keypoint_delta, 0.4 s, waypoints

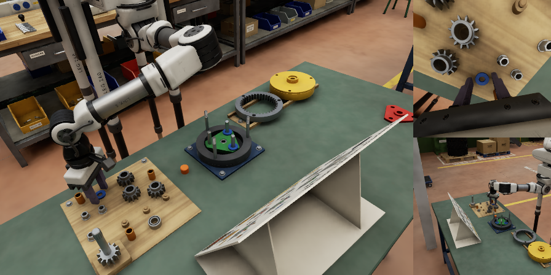R -341 579 504, 1 100 0, -17 0 -99, 42. Base. Camera 591, -5 63 78, 100 8 0

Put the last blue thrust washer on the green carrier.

R500500500496499475505500525 B500500500
